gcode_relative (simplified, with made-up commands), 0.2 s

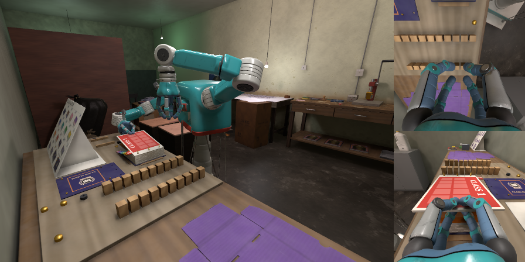R 456 132 96, -32 93 -20, 73 10 -68, 4, tips 0 -8 123, 8 0 122, 0 10 123, -9 0 123. L 309 451 251, 0 0 -100, -41 -91 0, 24, tips 0 19 123, 19 0 123, 0 -19 123, -19 0 123. Base. Camera 452 1148 410, -32 -90 -30, -94 34 -1

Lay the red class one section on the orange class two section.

T1 G91 G1 X0.6 Y-2.2 Z-3.0 A-3.2 B-0.9 C0.2 S7.3
T1 M100 (thumb) 0.0 -8.6 3.4
T1 M100 (index) 12.1 0.0 5.2
T1 M100 (middle) 1.0 12.2 5.1
T1 M100 (ring) -12.4 0.0 5.2
T2 G91 G1 X0.0 Y0.0 Z0.0 A0.0 B0.0 C0.0 S23.9
